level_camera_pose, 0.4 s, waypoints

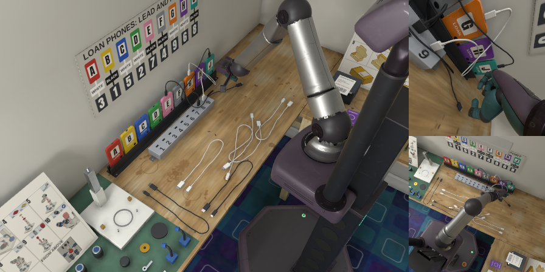R 111 1069 1258, 33 84 44, -77 -3 64, 14, tips 17 26 106, 17 68 108, 6 43 74, -10 40 66, -22 39 60. Base. Camera 1168, 0 76 65, 100 0 0
R528767565533584544423497564014t500500500i500500500m500500500r500500500l500500500 B500500500

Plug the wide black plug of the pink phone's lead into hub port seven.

R541785577522597513449500586014t499500500m499500500
